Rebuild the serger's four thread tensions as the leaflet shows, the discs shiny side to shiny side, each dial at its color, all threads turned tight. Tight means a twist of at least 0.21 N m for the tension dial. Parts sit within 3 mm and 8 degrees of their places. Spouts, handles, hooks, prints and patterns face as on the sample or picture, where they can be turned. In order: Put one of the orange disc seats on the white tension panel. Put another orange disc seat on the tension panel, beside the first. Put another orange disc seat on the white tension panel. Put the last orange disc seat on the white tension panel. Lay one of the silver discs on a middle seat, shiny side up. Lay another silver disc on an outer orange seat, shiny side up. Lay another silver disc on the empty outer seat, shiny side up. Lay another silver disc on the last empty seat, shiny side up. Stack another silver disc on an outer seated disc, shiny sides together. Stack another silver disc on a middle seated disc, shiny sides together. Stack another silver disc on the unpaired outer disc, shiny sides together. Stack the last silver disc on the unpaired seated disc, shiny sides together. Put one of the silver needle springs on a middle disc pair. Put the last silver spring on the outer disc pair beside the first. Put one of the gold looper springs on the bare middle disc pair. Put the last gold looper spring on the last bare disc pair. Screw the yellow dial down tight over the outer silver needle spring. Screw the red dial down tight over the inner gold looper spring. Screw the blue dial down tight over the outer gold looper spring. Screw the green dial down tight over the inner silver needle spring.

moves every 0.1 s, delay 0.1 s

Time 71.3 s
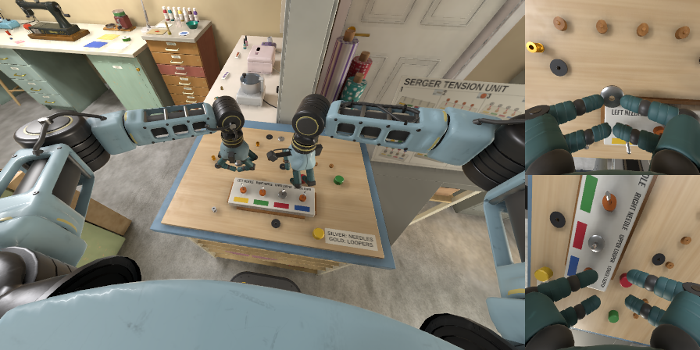C556 R527613333500600499463501593031t519476610i519524609m481523609r481477609e589546289 L479617334500600501597500474017t519516609i519483610m481492604r481507604e408556305 E509556

R523520553501462500500e481512509 L504487451499535500500i500509495m500498502r500502502
R523521552501462500500 L503496460499529500500t500495498i500508495r500503502
R522521552502463500500 L502503471499521500500t500496498i500507496m500497502
R521522551502463500500 L501505484499512501500t500497498i500506496r500503501
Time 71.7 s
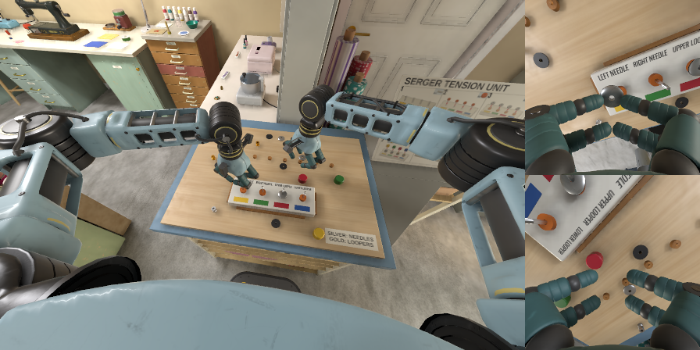C556 R535619352500600499425501567031t519476610i519524609m481523609r481477609e581550293 L480614320500600501581500441017t519516609i519482610m481490606r481509606e406555304 E509556

R520523548502465500500 Lm500497501r500502501
R516523536502473499500 Li500505497r500502501
R510521522502481499500 L500500499499500500500i500506496m500499500
R505514510502490499500 Lt500496498i500507496m500501500r500499500
